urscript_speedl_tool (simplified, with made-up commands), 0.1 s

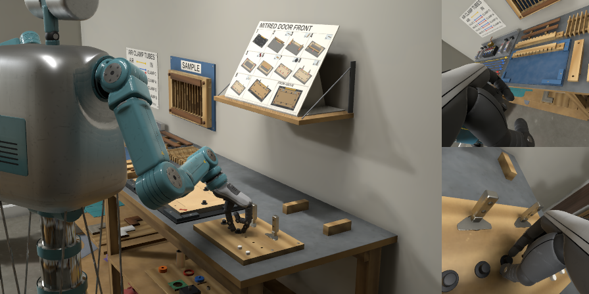R 49 641 1524, 0 100 0, 94 0 -33, 7, tips 15 31 124, 15 62 126, 6 44 74. L -616 340 2057, 0 100 0, -17 0 -99, 21, tips 16 -22 106, 17 -72 108, 7 -44 74. Base. Camera 656, 0 25 97, 100 0 0

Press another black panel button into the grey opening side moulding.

right: speedl(in_tool([0.000, 0.000, 0.000, 0.00, 0.00, 0.00]), a=5)
right: rq_move(253)
right: set_thumb([0.000, 0.012, 0.000])
right: set_index([0.010, -0.015, 0.000])
right: set_middle([0.000, 0.000, 0.000])
left: speedl(in_tool([0.000, 0.000, 0.000, 0.00, 0.00, 0.00]), a=5)
left: rq_move(200)
left: set_thumb([0.000, 0.000, 0.000])
left: set_index([0.000, 0.000, 0.000])
left: set_middle([0.000, 0.000, 0.000])
set_base([0.000, 0.000, 0.00])
